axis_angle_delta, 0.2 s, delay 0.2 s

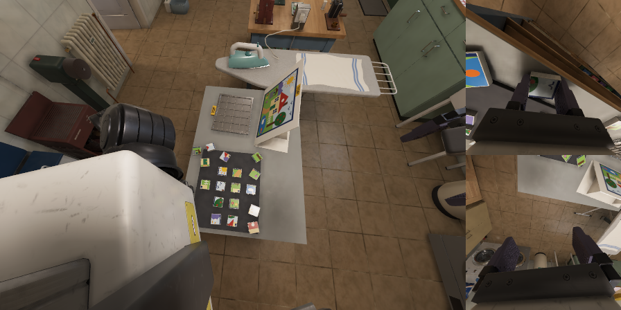R 499 43 588, 0 0 -100, 0 100 0, 94. L -21 209 16, 0 0 -100, -5 100 0, 45. Base. Head 75 69. Camera 175 54 813, 9 35 -93, 97 -26 0

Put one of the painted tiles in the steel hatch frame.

left position: 2.8 2.5 3.4; rotation: -0.01 0.00 1.00 4.0; gripper: 3.6
head: 0.0 -0.1
